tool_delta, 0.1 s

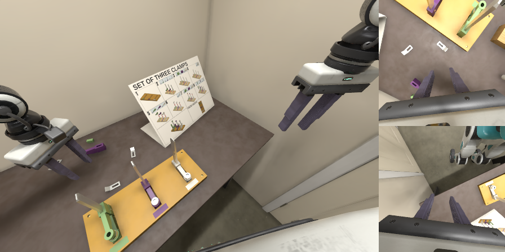R 301 268 264, 0 100 0, -100 0 -8, 50. L -362 409 203, 1 100 -1, -15 -1 -99, 50. Base. Camera 1336, 0 72 70, 100 0 0

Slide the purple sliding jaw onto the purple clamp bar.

R500500500 L460452502501499466500 B500500500
